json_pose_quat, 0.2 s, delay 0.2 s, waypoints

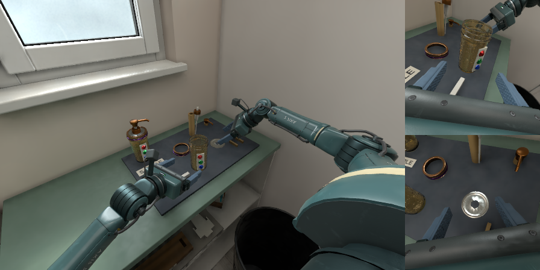R 576 -433 63, 53 44 -72, 65 -76 3, 83. L 470 -197 87, 44 -83 -34, -89 -46 0, 95. Base. Head -31 36. Camera 104 -45 500, 69 -42 -59, -51 -86 0
{"right": {"position": [0.576, -0.433, 0.063], "rotation": [0.118, -0.868, -0.329, -0.353], "gripper": 0.083}, "left": {"position": [0.470, -0.197, 0.087], "rotation": [0.297, 0.701, -0.424, 0.491], "gripper": 0.095}, "base": [0.000, 0.000, 0.000], "head": [-0.540, 0.626]}

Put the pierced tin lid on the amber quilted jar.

{"right": {"position": [0.574, -0.434, 0.058], "rotation": [0.127, -0.870, -0.315, -0.357]}, "left": {"position": [0.469, -0.198, 0.086]}}
